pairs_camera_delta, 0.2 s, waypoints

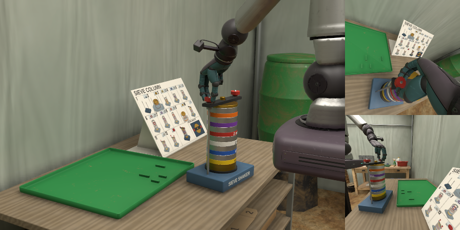R 117 -56 1336, 0 97 22, -40 -20 89, 23, tips 14 27 123, 23 66 125, 6 64 125, -10 42 56, -22 41 51. Base. Camera 551, 0 -97 -23

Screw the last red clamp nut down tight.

position x=-1 y=-1 z=-1 rotation rx=+0.1 ry=+38.2 rz=+8.6 grip=-14 thumb thumb_x=+5 thumb_y=+14 thumb_z=-3 index index_x=-1 index_y=-7 index_z=-2 middle middle_x=+0 middle_y=-8 middle_z=-3 ring ring_x=+0 ring_y=+0 ring_z=+0 little little_x=+0 little_y=+0 little_z=+0 | base forward=+0 left=+0 turn_left=+0.0
